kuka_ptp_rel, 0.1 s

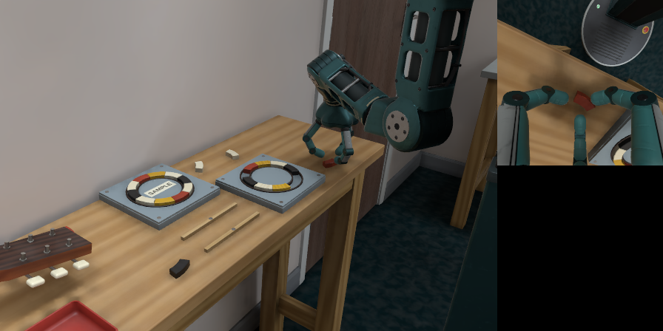R joints 31 -9 112 -37 -87 -114, 277 -192 16, 0 1 -100, 16 99 1, 38, tips 0 -28 137, 23 13 137, -23 13 137. Torso joints 771. Base. Camera -85 801 508, 46 -77 -45, -85 -53 3

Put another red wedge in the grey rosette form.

PTP_REL {A1 -0.10, A2 -0.07, A3 0.04, A4 -0.04, A5 -0.03, A6 0.10}
